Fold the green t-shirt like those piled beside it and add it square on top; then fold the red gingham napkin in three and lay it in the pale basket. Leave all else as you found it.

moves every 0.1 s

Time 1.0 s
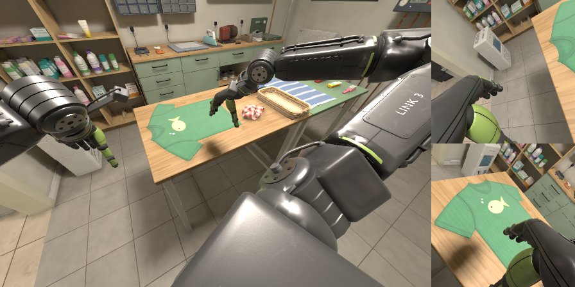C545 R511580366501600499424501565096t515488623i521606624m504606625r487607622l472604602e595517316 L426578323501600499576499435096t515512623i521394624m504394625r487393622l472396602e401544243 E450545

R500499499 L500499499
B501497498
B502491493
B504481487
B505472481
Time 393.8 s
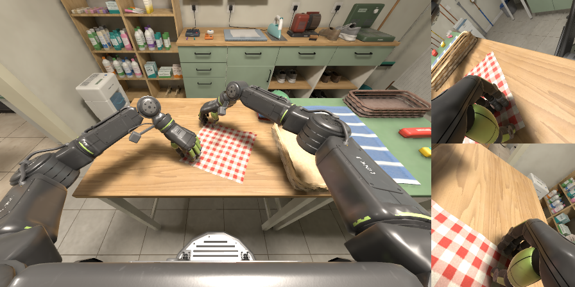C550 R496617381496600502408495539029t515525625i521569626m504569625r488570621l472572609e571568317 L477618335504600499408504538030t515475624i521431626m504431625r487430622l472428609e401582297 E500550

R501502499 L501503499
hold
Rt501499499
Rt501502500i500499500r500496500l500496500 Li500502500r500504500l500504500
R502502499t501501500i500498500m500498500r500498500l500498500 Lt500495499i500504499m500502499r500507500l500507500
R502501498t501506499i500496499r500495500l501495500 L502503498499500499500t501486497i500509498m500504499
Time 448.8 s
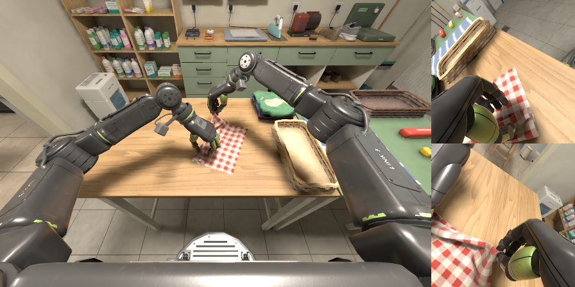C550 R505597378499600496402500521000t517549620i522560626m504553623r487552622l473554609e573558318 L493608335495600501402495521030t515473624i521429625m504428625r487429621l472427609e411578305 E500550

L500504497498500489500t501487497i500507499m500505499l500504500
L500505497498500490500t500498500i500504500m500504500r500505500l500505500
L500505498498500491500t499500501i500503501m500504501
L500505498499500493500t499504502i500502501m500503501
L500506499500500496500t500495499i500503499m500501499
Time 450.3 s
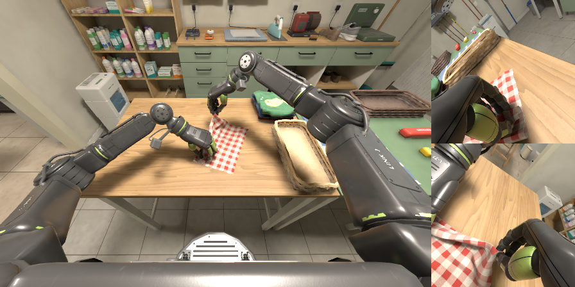C550 R505597378500600496402500521000t517549620i522560626m504553623r487552622l473554609e573558318 L494617334515599497403516521014t515467624i521439625m504437625r487440621l473438610e407588298 E500550

Lt500499500i500502500m500504500r500501500l500500499
L502501498t501491497i500505498m500502499r500504500l500503500
L503500498t502481492i499510496m500505498r500502500l500502500
Lt504471486i499516493m500507496r500502500l500503500
L503499499t503477489
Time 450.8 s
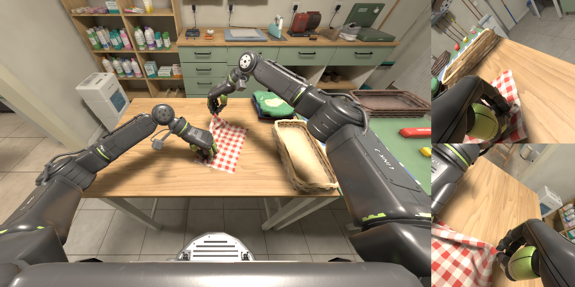C550 R505597378499600496402500521000t517549620i522560626m504553623r487552622l473554609e573558318 L495618334515599497403515521000t516457621i521444624m504442623r487443622l472441609e407588298 E500550

Lm500504499r500501500
L502498499i499514495m500504500r500502500l500501500
L502498499m500504499r500502500l500502500
L503499498t501511507i500501502m500500503r500505500l500505500
Lt501510506i500502501m500501502r500505500l500505500
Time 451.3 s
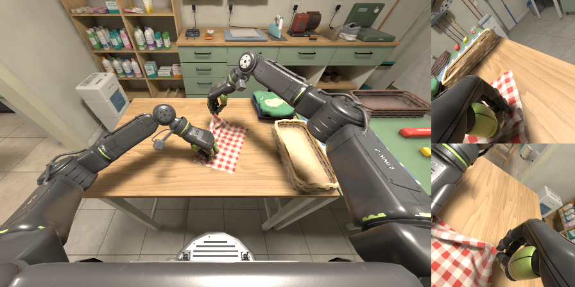C550 R505597378499600496402500521000t517549620i522560626m504553623r487552622l473554609e573558318 L496618334515599497403516521000t514450619i521444625m504445624r487446622l472444609e408588299 E500550

L501499499t501508505i500505500m500502502r500505500l500505500
Lt501501502i500507499m500505500r500505500l500505500
Lt500498501i500506499m500505500
Lt500496500i500507498m500505500
Lt501495499i500505498m500502499
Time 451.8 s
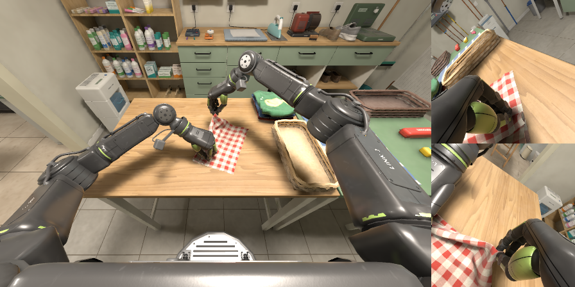C550 R505597378499600496402500521000t517549620i522560626m504553623r487552622l473554609e573558318 L496617334515599497403516521000t514457625i521448626m504449626r487453622l472451609e408588299 E500550

Lt502484493i499512495m501505497
Lt504472486i498519492m501508495
Lt505466481i497522490m501510495
hold
hold
L500497499t506470483
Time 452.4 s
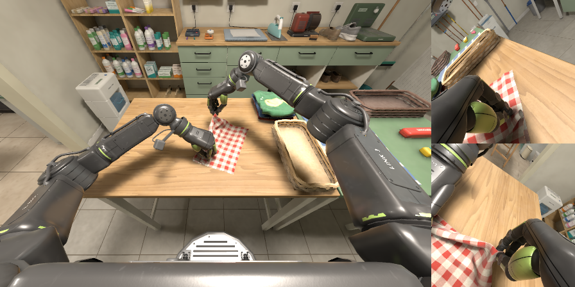C550 R505597378499600496402500521000t517549620i522560626m504553623r487552622l473554609e573558318 L496618334515599497403516521000t513452623i522449626m504449626r487453622l472451609e408588299 E500550

L500496499500500501500
L500493499500500502500
L501492498501500503500
L501491498501500503500
L501491498501500503500
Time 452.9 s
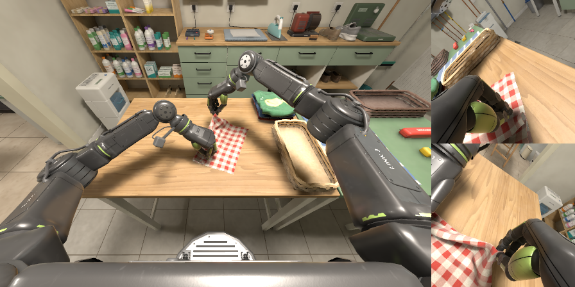C550 R505597378499600496402500521000t517549620i522560626m504553623r487552622l473554609e573558318 L496615333512599498403512521000t513452623i522449626m504449626r487453622l472451609e408586300 E500550

L500491499501500503500
L500491499500500503500t502496499i499506498m500502499r500498500l500499500
L501491499500500503500r500496500l500496500
L501492498t502497499i499505498
L501493498501500502500t501498499i500503499m500501499
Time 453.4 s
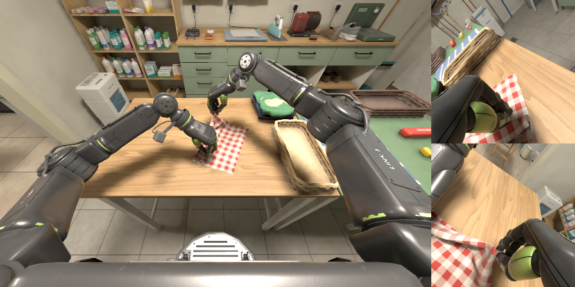C550 R505597378499600496402500521000t517549620i522560626m504553623r487552622l473554609e573558318 L496610333507600498402507521000t514455624i521448626m504449626r487450622l472448609e409583302 E500550

L500495499t501500499i500502499e500493503
L500497499t501500499i500501500m499500500
Li500499500
Li500499500
Lt501498499i500501500m501501500
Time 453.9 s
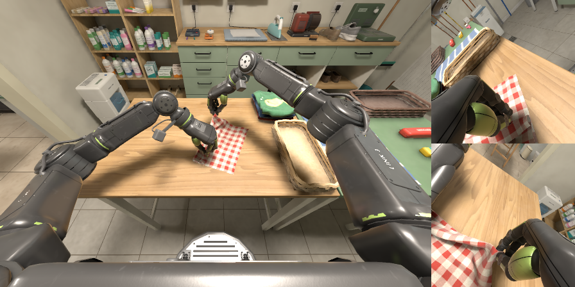C550 R505597378499600496402500521000t517549620i522560626m504553623r487552622l473554609e573558318 L496609333505600499402505521000t513458624i522450625m503449626r487449622l472448609e409581303 E500550

hold
Lt501497499m501501499
Lt501496499
L500499499t501497499r500499500l500499500
L498498498t500501500i500498500m500498500r500497500l500497500
L495498498t500509500i501491501m500492500r500492500l500492500
L494499497500500499500t500512500i500493499m500493499
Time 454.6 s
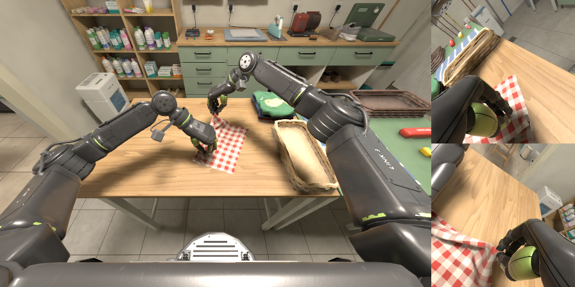C550 R505597378499600496402500521000t517549620i522560626m504553623r487552622l473554609e573558318 L495609333505600499402505521000t514459623i522446626m504447625r487446622l472444609e408581302 E500550

L494500497t501511500i499490499m500490500r500492500l500491500
L495500498t501508501i499492500m500492501r500492500l500492500
L496501498499500499500t501508501i499490501m500491501r500491500l500491500
L496502498i500494500m500494500r500493500l501493500
L496503498t500506500i500494499m500493499r500492500l501493500
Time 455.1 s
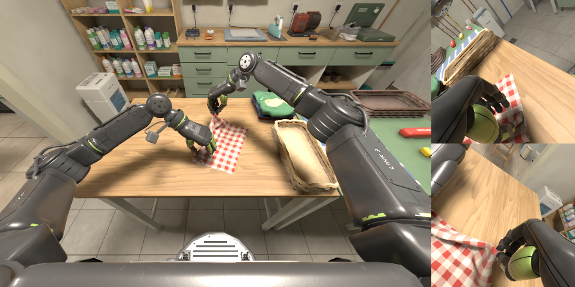C550 R505597378499600496402500521000t517549620i522560626m504553623r487552622l473554609e573558318 L492610332507600498402507521025t515473624i521433626m504434626r487434622l472432609e406582300 E500550

L497504498t500504500m500495500r500495500
L498505498l500497500
L499507499
L500509499
L501509499
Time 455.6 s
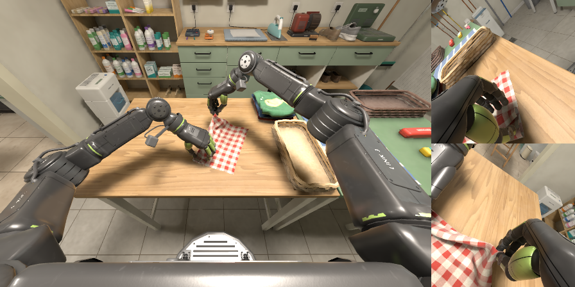C550 R505597378499600496402500521000t517549620i522560626m504553623r487552622l473554609e573558318 L491614332507600498402507521034t515478624i521429625m504428625r487428622l473426609e405584299 E500550

L501508499
L500507499
L500505500t500497500m500501500r500506500l500506500
L501502500t501492499i499503500m500502500
L503500499t500496499i500501500
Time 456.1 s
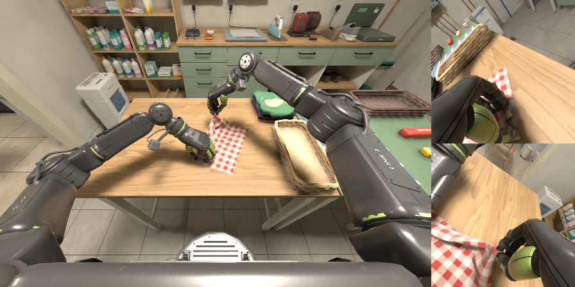C550 R505597378499600496402500521000t517549620i522560626m504553623r487552622l473554609e573558318 L491617332507600498402507521031t515475624i521429625m504429625r487432622l473430609e405585298 E500550

Lt501484496i500508499m500505499r500502500l500502500
L503499498t503474491i500514496m500508497
Lt503470488i499517495m500509497r500502500l500502500
L502498498i499512496m500508498r500504500l500504500
L503498499t501490496i499508498r500504500l500504500
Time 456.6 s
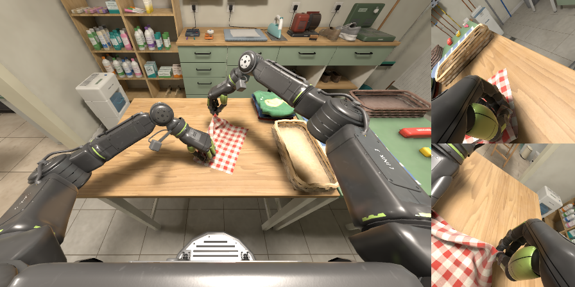C550 R505597378499600496402500521000t517549620i522560626m504553623r487552622l473554609e573558318 L492617332507600498402507521000t517452617i521439623m504439623r487436622l472434609e405585298 E500550

L503499499i500510498m500504500r500504500l500504500
L502499499t501493498i500510498r500503500l500503500
L502499499t501492497i500511497m500504499r500503500l500503500
L502499498t501494498i499509497m500504499r500503500l500503500
L502499498t501493498i499510497r500503500l500503500
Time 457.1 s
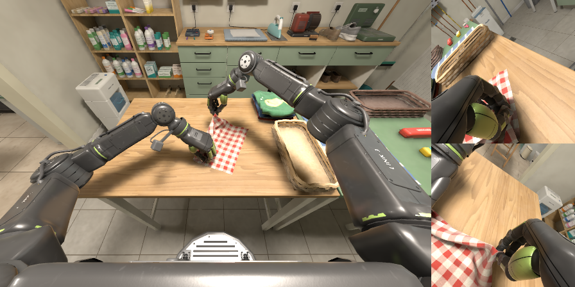C550 R505597378499600496402500521000t517549620i522560626m504553623r487552622l473554609e573558318 L493617331507600498402507521000t517452618i521439625m504441623r487441622l472439609e406586299 E500550

L502499499
L503499499t502486493i500515494m501506498
Lt502484492i500517494m501507498r500502500l500501500
L502498499t502483491i499518493l500501500
L502498499t502482491m500507497l500501500
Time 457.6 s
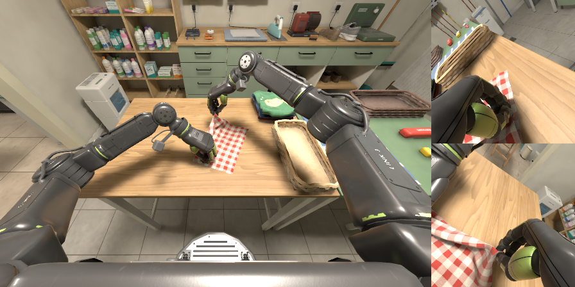C550 R505597378499600496402500521000t517549620i522560626m504553623r487552622l473554609e573558318 L494617331507600498402507521000t517451619i522439625m505443624r487444622l472442609e407586299 E500550

L502499498t502482490i498519493m500507497r500501500l500502500
L503499498r500501500
Lt503481490m500508497
Li499520492r500501500
Lr500501500l500501500
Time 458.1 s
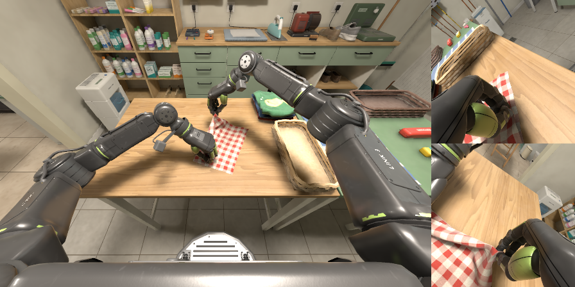C550 R505597378499600496402500521000t517549620i522560626m504553623r487552622l473554609e573558318 L495617331507600498402507521000t516451620i520439626m504444624r487446622l472444609e407586300 E500550

Lt503480489m501508496r500501500
Li500521492r500501500
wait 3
Ll500501500
L500498499
R501498499 L500495499
R502497500500501500500 L499491499501501500500
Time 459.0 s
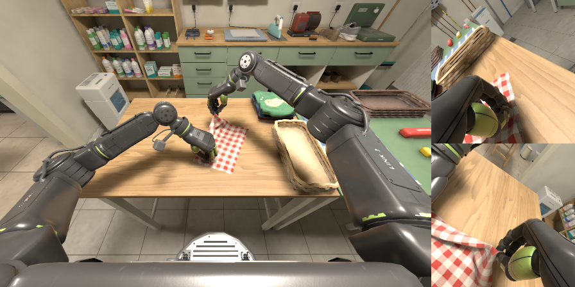C550 R506597378500600496402500521000t517549620i522560626m504553623r487552622l473554609e573558318 L495616331507600498403507521000t517451620i522439626m504444624r487447622l472446609e407585300 E500550

R503497501 L499489499
R504497501500501500500 L499486500500501501500
R504497500500501500500 L499484500500502502500
R505496500500502500500 L500483499
R506496500 L500484499500501501500
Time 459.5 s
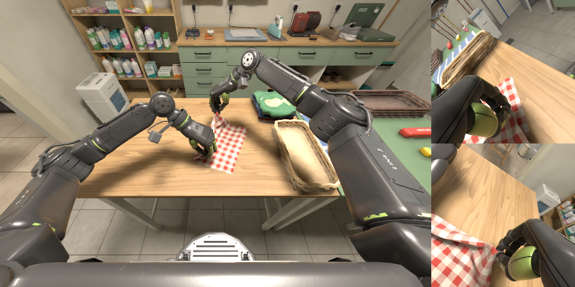C550 R508596379500600496403500524000t517549620i522560626m504553623r487552622l473554609e574557317 L494608331505600499403505524000t517451620i522439626m504444624r487447622l472446609e408582302 E500550

R506496500501502500500 L500483499500502501500
R505497500 L500484499500502502500
R505497500500502500500 L501484499
R505496500 L501484499501501501500
R506496499500502500500 L501483499501502501500
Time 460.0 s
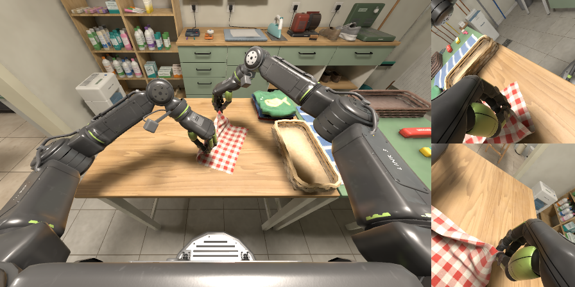C550 R510594380499600497404500527000t517549620i522560626m504553623r487552622l473554609e577556317 L494600331503600500404503527000t517451620i522439626m504444624r487447622l472446609e409577305 E500550

R506496499500502500500 L502483498500502501500
R507496499500502500500 L503484498500501501500
R507496499500502500500 L504484497500501501500
R507496499500502500500 L504484497500501501500
R507495499500503500500 L505484497500501501500e505488506
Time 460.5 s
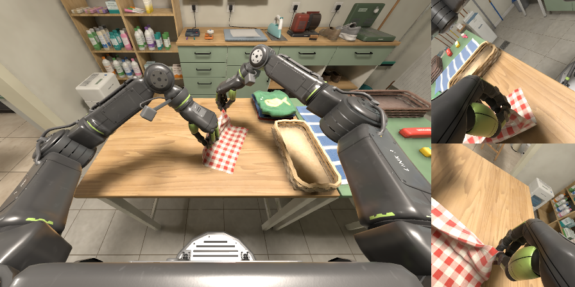C550 R514593380499600497405501530000t517549620i522560626m504553623r487552622l473554609e580556316 L495592330501600499404501529000t517451620i522439626m504444624r487447622l472446609e412573308 E500550

R507495499 L505485497501502501500
R506496499500502500500 L505486497
R505497499500502501500 L504488497
R504497499 L503491498
R503498498500501500500 L502494498500501500500
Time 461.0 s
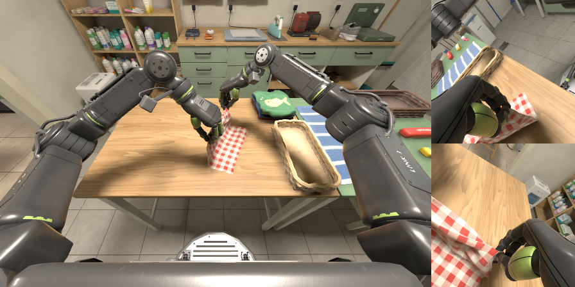C550 R517592380499600496406500534000t517549620i522560626m504553623r487552622l473554609e583556315 L498585330500600500405500531000t517451620i522439626m504444624r487447622l472446609e414568310 E500550

hold
hold
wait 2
R502498499 L502498498
R505497498 L505498497
R508496496 L509497495
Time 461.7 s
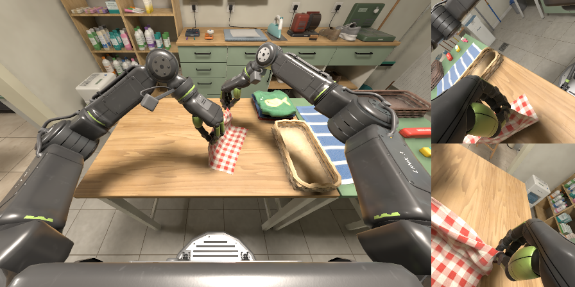C550 R518591379499600496406500534000t517549620i522560626m504553623r487552622l473554609e584555315 L499585329500600500405500531000t517451620i522439626m504444624r487447622l472446609e415568311 E500550

R510495495 L512497494
R511496495 L514497494
R512497495 L514497494
R513498494 L514498493
R513499494 L514499493
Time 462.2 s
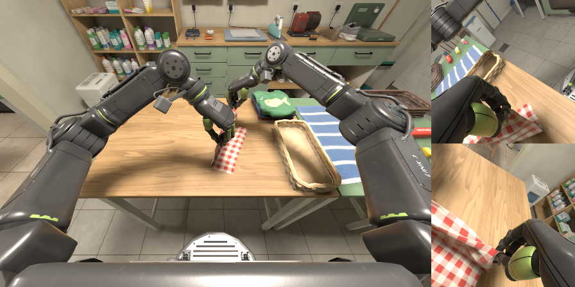C550 R525590377499600497406500534000t517549620i522560626m504553623r487552622l473554609e590556313 L507584326500600500405500531000t517451620i522439626m504444624r487447622l472446609e420567313 E500550

R513501494 L514500493
R513502494 L515501493
R513502494e511501494 L515502494
R514503494e511499495 L514503494
R513504494 L513504494
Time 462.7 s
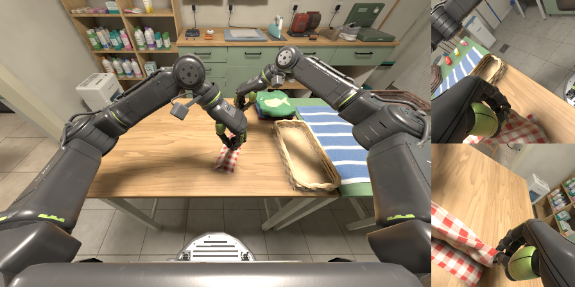C550 R532592374499600497406500534000t517549620i522560626m504553623r487552622l473554609e596556309 L515585323500600500405500531000t517451620i522439626m504444624r487447622l472446609e426567315 E500550

R513505494 L513504494
R513504494 L513503494
R514507493 L513505494
R513508494 L511506494
R511509495 L509507494
